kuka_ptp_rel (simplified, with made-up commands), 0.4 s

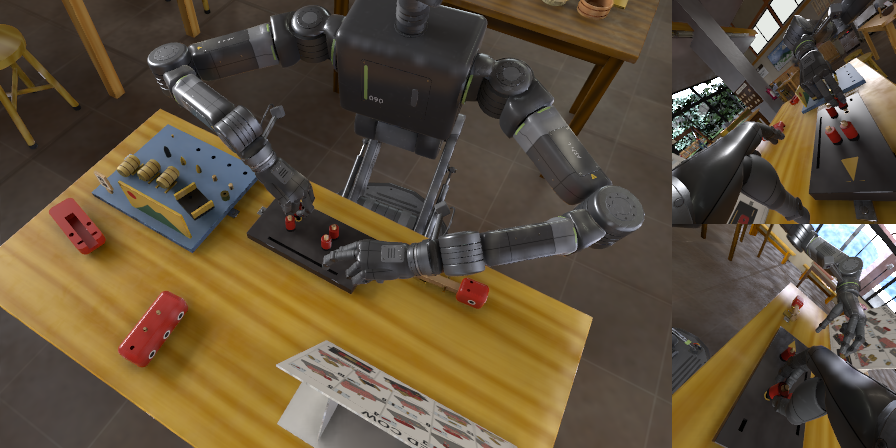R joints 84 56 -71 123 99 -63 -20, 393 -111 54, 0 3 -100, 12 99 3, 14, tips 15 33 124, 24 62 125, 6 61 125, -10 43 56, -22 41 51. L joints 83 53 -74 107 112 -38 -34, 501 73 81, 12 -41 -90, -27 86 -43, 96, tips 15 12 123, 23 -106 124, 6 -106 125, -10 -40 66, -21 -39 60. Torso joints 186. Base. Camera 916 205 900, -51 -21 -83, -40 91 1

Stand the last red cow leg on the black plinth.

R: PTP_REL {A1 -0.40, A2 -0.05, A3 -0.30, A4 0.26, A5 -1.02, A6 0.49, A7 0.09}
R: GRIP(0.0)
